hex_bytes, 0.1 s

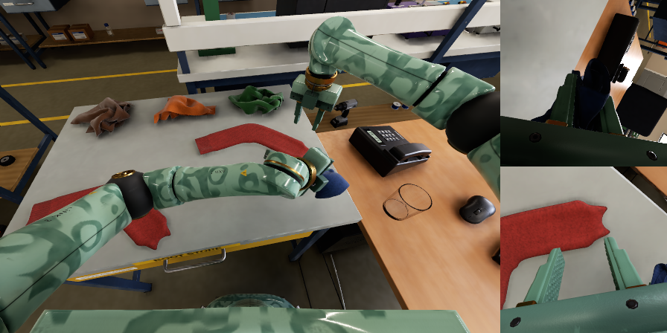R 164 377 430, 0 100 0, 85 0 -52, 46. L 188 416 283, 64 61 47, 51 -79 35, 17. Base. Head 0 54. Camera 1298, 0 81 58, 100 0 0

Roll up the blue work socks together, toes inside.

8008008008008008009578047A2861800800800E55800800800800800
